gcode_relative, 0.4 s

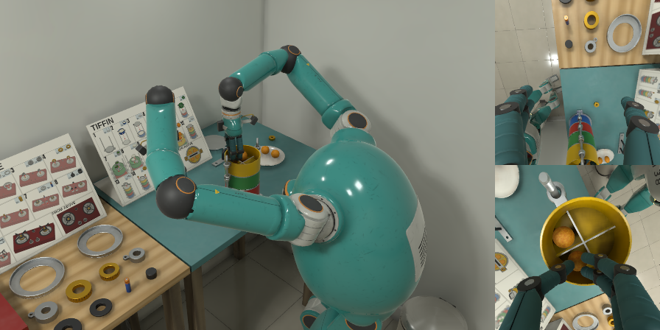R 395 -69 1072, -1 -1 -100, -71 70 0, 9, tips 0 -13 145, 12 13 146, -12 12 146. L 463 203 1149, 1 0 -100, 90 -43 1, 126, tips 0 75 146, 12 -74 147, -12 -74 147. Base. Camera -192 1120 1945, 34 -75 -57, -91 -41 0

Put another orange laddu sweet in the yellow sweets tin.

T1 G91 G1 X0.8 Y0.8 Z0.0 A0.0 B0.0 C0.0 S6.8
